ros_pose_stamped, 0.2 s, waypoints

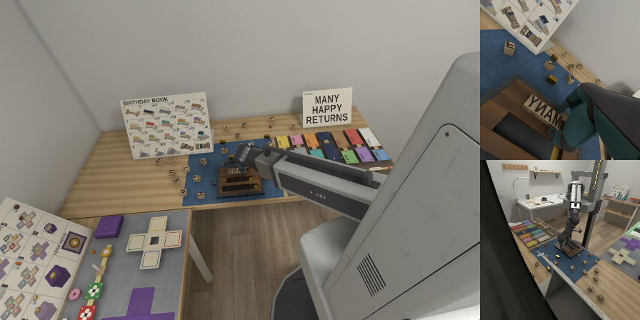R 577 297 32, -1 -1 -100, 99 -14 0, 12, tips 16 24 121, 16 71 123, 7 33 73, -8 29 67, -17 31 59. Base. Camera -142 369 848, 69 -6 -72, -17 -98 -8
pose: {position: {x: 0.5770, y: 0.2973, z: 0.0318}, orientation: {x: 0.754, y: 0.657, z: -0.006, w: 0.002}}
gripper: {position: 0.0124}
thumb: {thumb_x: 0.0159, thumb_y: 0.0242, thumb_z: 0.1215}
index: {index_x: 0.0157, index_y: 0.0708, index_z: 0.1227}
middle: {middle_x: 0.0070, middle_y: 0.0325, middle_z: 0.0725}
ring: {ring_x: -0.0079, ring_y: 0.0289, ring_z: 0.0675}
little: {little_x: -0.0172, little_y: 0.0312, little_z: 0.0586}
base: {forward: 0.0000, left: 0.0000, turn_left: 0.000}

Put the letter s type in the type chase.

pose: {position: {x: 0.5772, y: 0.2972, z: 0.0323}, orientation: {x: 0.754, y: 0.657, z: -0.006, w: 0.002}}
gripper: {position: 0.0158}
thumb: {thumb_x: 0.0149, thumb_y: 0.0225, thumb_z: 0.1215}
index: {index_x: 0.0151, index_y: 0.0721, index_z: 0.1227}
middle: {middle_x: 0.0065, middle_y: 0.0341, middle_z: 0.0808}
ring: {ring_x: -0.0085, ring_y: 0.0295, ring_z: 0.0707}
little: {little_x: -0.0177, little_y: 0.0316, little_z: 0.0655}
base: {forward: 0.0001, left: -0.0001, turn_left: 0.000}
